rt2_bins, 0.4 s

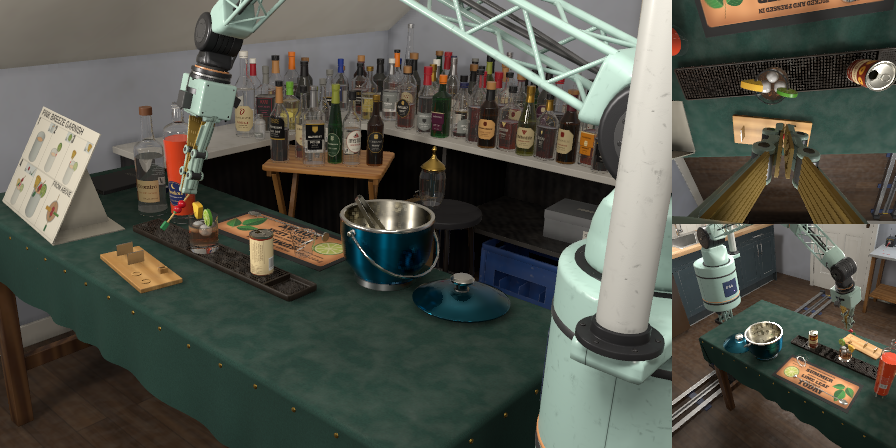R 1078 -10 960, 7 24 -97, -98 21 -2, 2. Base. Camera -292 931 1470, 65 -68 -35, -72 -70 1

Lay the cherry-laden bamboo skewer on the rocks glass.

0 133 90 127 187 117 122 254 128 128 128
